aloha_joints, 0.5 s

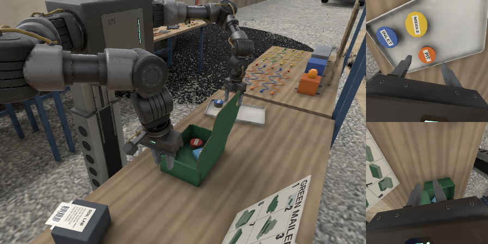R joints 100 48 -104 109 -71 9 61, 494 -288 1027, 0 19 -98, -100 -1 0, 30. L joints 91 56 -122 103 -60 -6 26, 452 421 888, 0 -1 -100, 94 -33 0, 75. Torso joints 819. Base. Camera 784 -698 1483, -41 73 -54, 86 50 2
[1.591, 0.975, -2.124, 1.804, -1.038, -0.102, 0.458, 0.68, 1.739, 0.835, -1.823, 1.906, -1.248, 0.160, 1.070, 0.27, 0.819, 0.000, 0.000, 0.000]

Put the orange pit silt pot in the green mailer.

[1.453, 0.927, -2.126, 1.696, -0.928, -0.140, 0.402, 0.68, 1.739, 0.836, -1.823, 1.907, -1.248, 0.159, 1.070, 0.27, 0.819, 0.000, 0.000, 0.000]
